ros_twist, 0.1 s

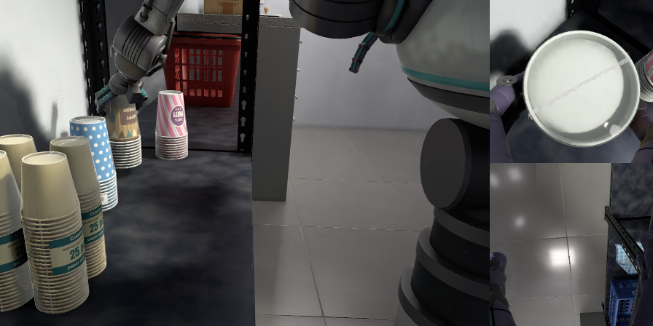R 272 46 229, 0 0 -100, 0 100 0, 83, tips 0 -50 96, 8 49 97, -8 49 97. L 344 497 130, 58 42 -70, 59 -81 0, 52, tips 0 35 96, 8 -27 97, -8 -29 97. Camera -376 268 290, 94 -1 -34, 1 -100 4

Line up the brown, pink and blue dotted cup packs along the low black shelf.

right_twist: {linear: {x: 0.000, y: 0.000, z: 0.000}, angular: {x: 0.00, y: 0.00, z: 0.00}}
right_gripper: {position: 0.083}
right_thumb: {thumb_x: 0.000, thumb_y: 0.000, thumb_z: 0.000}
right_index: {index_x: 0.000, index_y: 0.000, index_z: 0.000}
right_middle: {middle_x: 0.000, middle_y: 0.000, middle_z: 0.000}
left_twist: {linear: {x: -0.085, y: -0.081, z: 0.000}, angular: {x: 0.00, y: 0.00, z: -0.44}}
left_gripper: {position: 0.037}
left_thumb: {thumb_x: 0.000, thumb_y: 0.000, thumb_z: 0.000}
left_index: {index_x: 0.000, index_y: 0.000, index_z: 0.000}
left_middle: {middle_x: 0.000, middle_y: 0.000, middle_z: 0.000}
